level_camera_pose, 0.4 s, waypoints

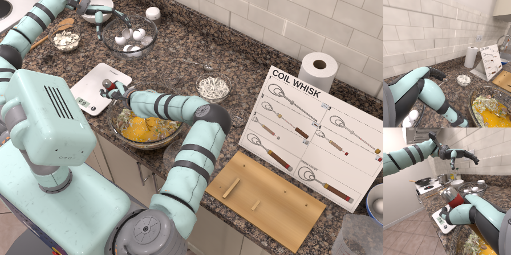R -306 1010 844, -85 52 -1, 0 2 100, 0, tips 27 52 92, 18 33 59, 5 30 53. L -275 927 1055, 41 68 -60, -83 0 -56, 81, tips 13 15 101, 17 -93 102, 4 -94 103. Base. Camera 1197, -2 81 58, 100 2 0
R423753461415552499500502600000t500500500i500500500m500500500 L431732514541568440417500444081t500500500i500500500m500500500 B500500500

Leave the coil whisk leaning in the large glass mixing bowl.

R419762455429569483483507598000t499508495i500499496m499505495 Lt501499500
